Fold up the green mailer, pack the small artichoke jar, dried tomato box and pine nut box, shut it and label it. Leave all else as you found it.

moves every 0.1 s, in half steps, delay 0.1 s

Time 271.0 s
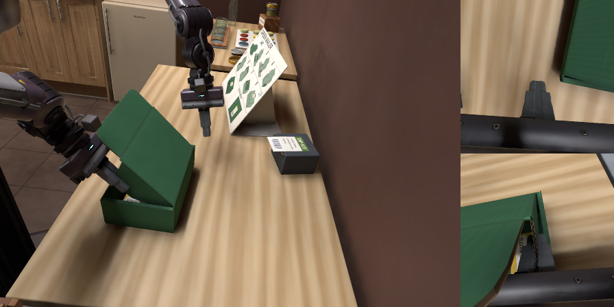C537 R456628377569572494484507402002e419535310 L496628431518595473402519502000e443524501

L479516393499500498500e523522419
L476524407e518522421
L477534438
R498500501502500499526 L477542468
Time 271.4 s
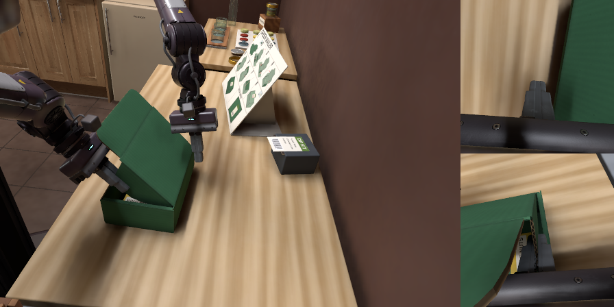C537 R456628377569572494484507402002e419535310 L492631407518595473402520503000e448529484

L486528490
R498500501500500500500
hold
hold
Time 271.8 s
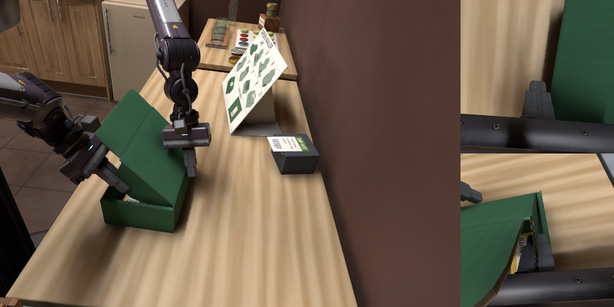C537 R456628377569572494484507402005e419534310 L490637403519595473402520503000e448533480

R499498503
R495498504
R470508507e497514499
R445516508e497518503
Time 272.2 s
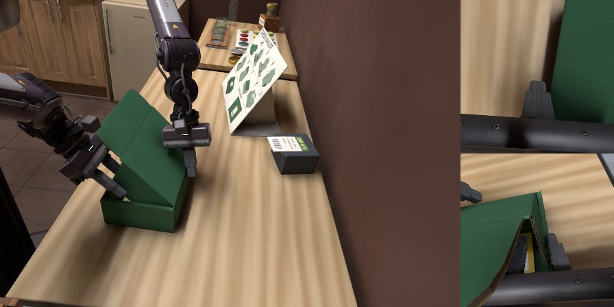C537 R456628377569572494484507402028e419534310 L490637403518595473402520503000e448533480

R455512483492508501500e480536486
R479502448484516502503e446550463
R487496413474516505500e416550440
R484488395469508509515e402530436 L497502499
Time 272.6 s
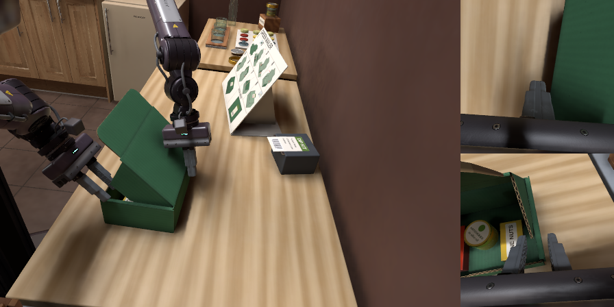C537 R448631372568572486478501402028e413542306 L490637403518595473402520503000e448533480

R484478423478482517500e431470440 L500508500
R484470468493456526500e457418448 L500516500
R484464491499444530517e445416450 L503524501
R475460496501430536500 L503528501
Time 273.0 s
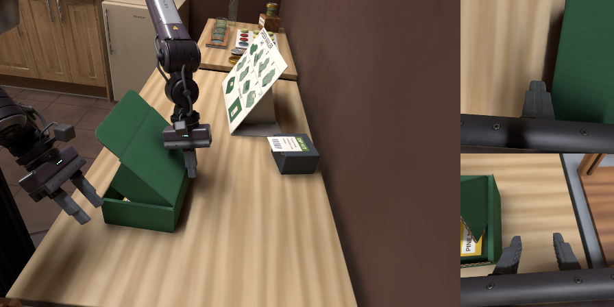C537 R444626356560578482492484402043e397536293 L490639403518595473402519503000e448534479

R464454501505416541512 L503530501
R450450514506408540500 L501524502
R435450531506404538513
R420454553507406531500
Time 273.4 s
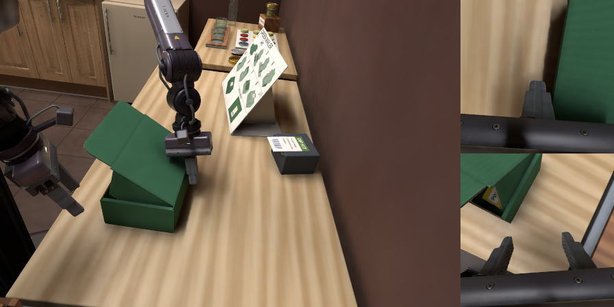C537 R437616357536592515554493416067e379523284 L491644402517595474402519503000e448537476

R408458575509410524509e542480510
R413462594510418522500e581476523
R430466605510430522500
R463472614508454521500
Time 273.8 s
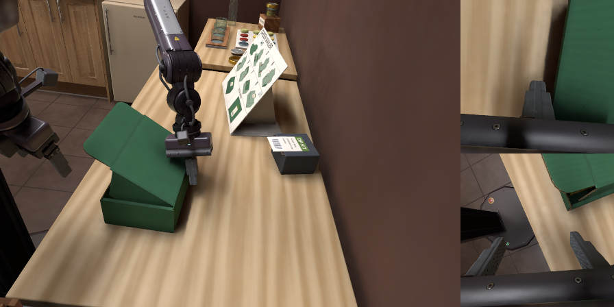C537 R419607372499594534594512469089e386518286 L491644402518595474402519503000e448537476

R500476620505478519500
R519482621503492518500e623494595
R527484618502498516500e603498598
R524486598502500512500e571502582
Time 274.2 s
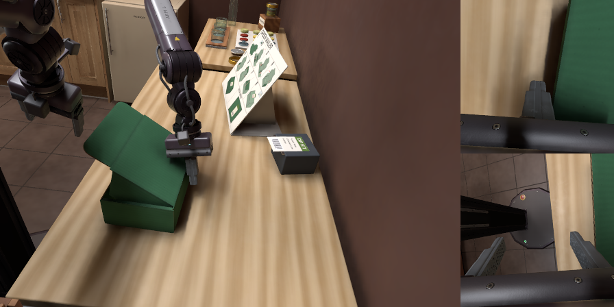C537 R417602397477591536596527492089e415516304 L491644402518595474402519503000e448537476

R516488573501502508500
R508492540501502504500
hold
hold
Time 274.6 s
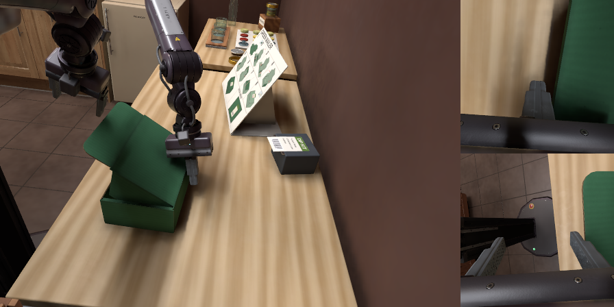C537 R421599413471588536594534492089e426517318 L491644403518595473402519503000e448537476

R499516498
R498530501
R493536503
R488538502
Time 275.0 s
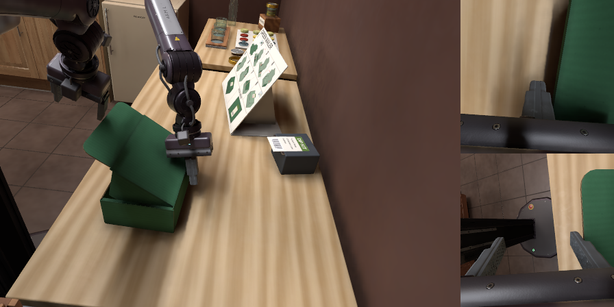C537 R421603413471588537594534492089e426519318 L491644403518595473402519503000e448537477

R487542500499500498500
R491542499499500496500
R498542501499500492500
R506544500500502487503
